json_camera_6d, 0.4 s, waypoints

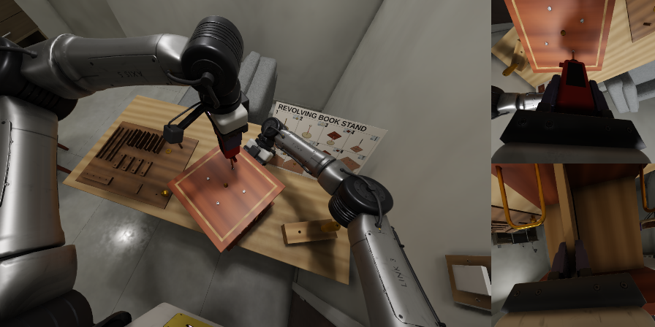R 0 18 639, -58 77 25, 70 64 -32, 12. L -41 -64 386, 0 45 89, -51 -77 39, 42. Base. Head 17 63. Camera 767, 0 -45 -89
{"right": {"position": [0.000, 0.018, 0.639], "rotation": [0.409, 0.009, 0.912, 0.701, 0.636, -0.321], "gripper": 0.012}, "left": {"position": [-0.041, -0.064, 0.386], "rotation": [-0.857, 0.461, -0.230, -0.515, -0.765, 0.387], "gripper": 0.042}, "base": [0.000, 0.000, 0.000], "head": [0.302, 1.101]}

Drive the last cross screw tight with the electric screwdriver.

{"right": {"position": [0.000, 0.018, 0.639], "rotation": [0.408, 0.010, 0.913, 0.701, 0.638, -0.320], "gripper": 0.009}, "left": {"position": [-0.048, -0.077, 0.357], "rotation": [-0.891, 0.406, -0.203, -0.454, -0.794, 0.404], "gripper": 0.032}, "base": [0.000, 0.000, 0.000], "head": [0.303, 1.101]}
